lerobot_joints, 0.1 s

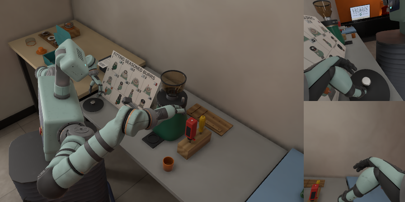R joints 88 137 -43 107 152 -63 44, 396 -403 524, 43 45 -78, 90 -21 37, 75, tips 13 -5 105, 18 83 106, 3 84 106. L joints -19 58 28 117 148 -108 1, 252 360 71, -44 -36 -82, -63 78 0, 48, tips 13 -9 105, 18 -69 105, 3 -69 106. Torso joints 174. Base. Camera 83 -1029 1193, 28 70 -66, 93 -36 1
{"right_j1.pos": 88.0, "right_j2.pos": 136.8, "right_j3.pos": -43.1, "right_j4.pos": 106.8, "right_j5.pos": 152.1, "right_j6.pos": -62.8, "right_j7.pos": 43.5, "right_grip.pos": 94, "right_thumb_x.pos": 12.9, "right_thumb_y.pos": -4.7, "right_thumb_z.pos": 104.6, "right_index_x.pos": 18.2, "right_index_y.pos": 83.0, "right_index_z.pos": 105.7, "right_middle_x.pos": 3.2, "right_middle_y.pos": 83.6, "right_middle_z.pos": 105.8, "left_j1.pos": -19.4, "left_j2.pos": 58.4, "left_j3.pos": 27.5, "left_j4.pos": 116.9, "left_j5.pos": 148.1, "left_j6.pos": -107.6, "left_j7.pos": 1.5, "left_grip.pos": 59, "left_thumb_x.pos": 12.8, "left_thumb_y.pos": -9.0, "left_thumb_z.pos": 104.6, "left_index_x.pos": 18.1, "left_index_y.pos": -69.3, "left_index_z.pos": 105.3, "left_middle_x.pos": 3.0, "left_middle_y.pos": -69.5, "left_middle_z.pos": 105.5, "t1.pos": 173.9, "forward.pos": 0.0, "left.pos": 0.0, "turn_left.pos": 0.0}

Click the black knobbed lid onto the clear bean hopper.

{"right_j1.pos": 88.0, "right_j2.pos": 136.8, "right_j3.pos": -43.1, "right_j4.pos": 106.8, "right_j5.pos": 152.1, "right_j6.pos": -62.8, "right_j7.pos": 43.5, "right_grip.pos": 94, "right_thumb_x.pos": 12.8, "right_thumb_y.pos": -4.7, "right_thumb_z.pos": 104.6, "right_index_x.pos": 18.2, "right_index_y.pos": 83.0, "right_index_z.pos": 105.7, "right_middle_x.pos": 3.2, "right_middle_y.pos": 84.0, "right_middle_z.pos": 105.7, "left_j1.pos": -19.5, "left_j2.pos": 57.8, "left_j3.pos": 27.1, "left_j4.pos": 117.2, "left_j5.pos": 147.3, "left_j6.pos": -107.3, "left_j7.pos": 1.3, "left_grip.pos": 60, "left_thumb_x.pos": 12.9, "left_thumb_y.pos": -9.5, "left_thumb_z.pos": 104.5, "left_index_x.pos": 18.1, "left_index_y.pos": -68.8, "left_index_z.pos": 105.3, "left_middle_x.pos": 3.1, "left_middle_y.pos": -69.1, "left_middle_z.pos": 105.5, "t1.pos": 173.9, "forward.pos": 0.0, "left.pos": 0.0, "turn_left.pos": 0.0}
